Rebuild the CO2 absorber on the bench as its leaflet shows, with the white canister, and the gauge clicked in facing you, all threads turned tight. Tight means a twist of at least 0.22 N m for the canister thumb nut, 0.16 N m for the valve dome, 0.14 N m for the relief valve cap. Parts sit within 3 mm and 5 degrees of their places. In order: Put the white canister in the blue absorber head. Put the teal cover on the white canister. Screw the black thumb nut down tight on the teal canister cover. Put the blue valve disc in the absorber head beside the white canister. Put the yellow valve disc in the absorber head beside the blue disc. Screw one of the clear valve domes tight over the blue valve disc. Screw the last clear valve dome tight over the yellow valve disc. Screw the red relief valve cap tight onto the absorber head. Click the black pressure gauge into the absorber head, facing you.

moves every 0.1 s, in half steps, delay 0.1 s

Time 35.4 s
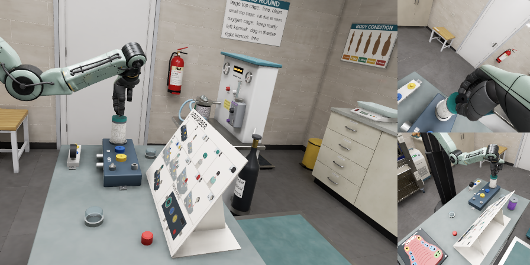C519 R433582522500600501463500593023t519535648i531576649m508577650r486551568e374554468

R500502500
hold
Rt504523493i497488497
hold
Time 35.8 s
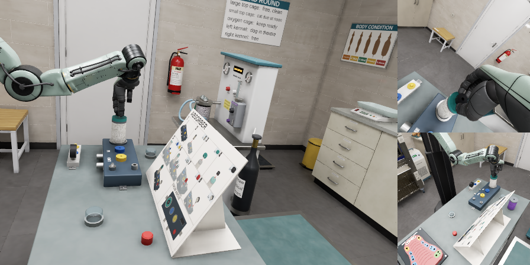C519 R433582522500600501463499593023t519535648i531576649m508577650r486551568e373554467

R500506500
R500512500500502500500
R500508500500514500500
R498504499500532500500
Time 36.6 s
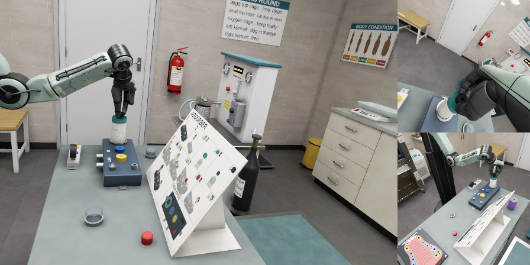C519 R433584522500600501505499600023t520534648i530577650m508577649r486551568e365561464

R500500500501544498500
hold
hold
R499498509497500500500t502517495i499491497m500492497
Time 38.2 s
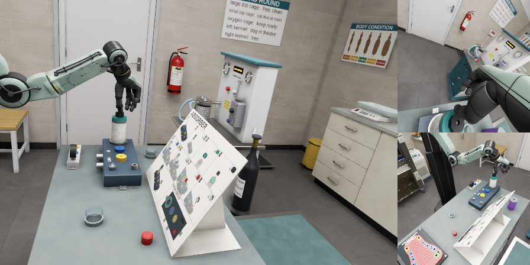C519 R436583535500600500531500595040t522529647i530588650m508588650r487549577e361562470

R523502479t493491501
R513502475t495489501r500500501
R506502472t498488501
R496502472t501489501
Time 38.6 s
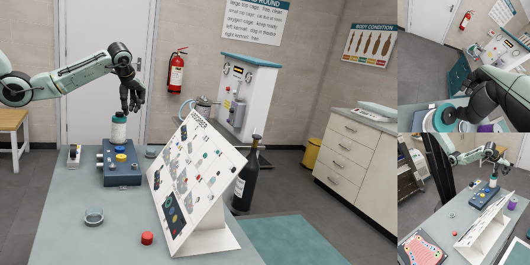C519 R441583531500600500531500595043t514527648i530588650m508588650r487549579e364560469

R489500475t503491501
R483500480t505494501
R478500486t506497501
R478500494t505501501
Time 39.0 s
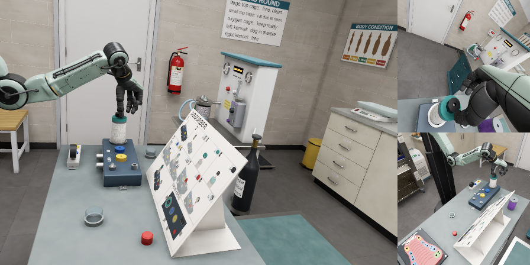C519 R438583526500600500531500595053t516517649i530588650m508588650r487549580e362562466

R476500500t504503500
R477502508t503505500
R481500516t502505500
R486500522t502506500
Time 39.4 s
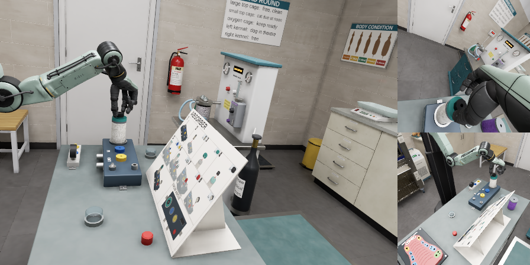C519 R433583527500600500531500595053t519517649i530588650m508588650r487549580e358564465

R493500527t502508500
R502500528t501510499
R510500527t500511499
R519500521t497512499
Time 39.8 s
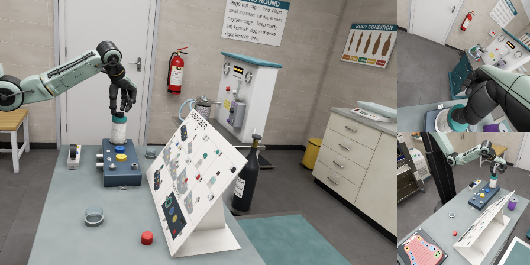C519 R432583533500600500531500595048t524521649i530588650m508588650r487549580e358564468

R524500515
R527500507t493506499
R528500498t492502499
R528500488t493498499
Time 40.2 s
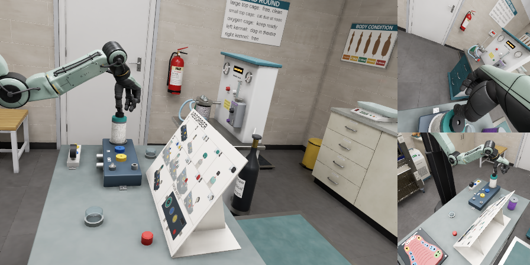C519 R436583535500600500531500595039t523531648i530588650m508588650r487549580e361562470

R525500483t494495500
R517502477t495492501
R510502473t496491501
R501502471t498489501
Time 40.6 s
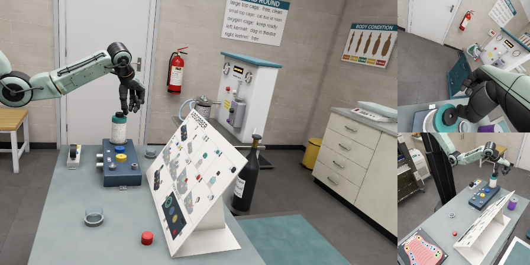C519 R440583531500600500531500595038t515531647i530588650m508588650r487549580e364560468

R493502472t501488501
R485502477t503489501
R479502482t504492501
R474500491t506495501
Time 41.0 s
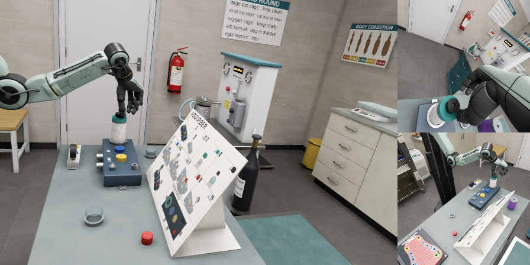C519 R438584526500600500531500595050t514519648i530588650m508588650r487549580e361563466

R475500497t507498501
R481500491t505502501
R490500483t503504501
R496500485t500505500
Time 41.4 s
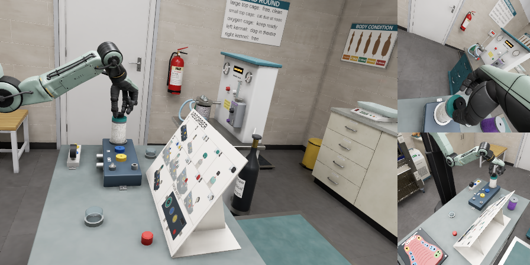C519 R434584525500600500531500595051t521518649i530588650m508588650r487549580e359564465

Rt499504499
hold
hold
R502500507t499501500
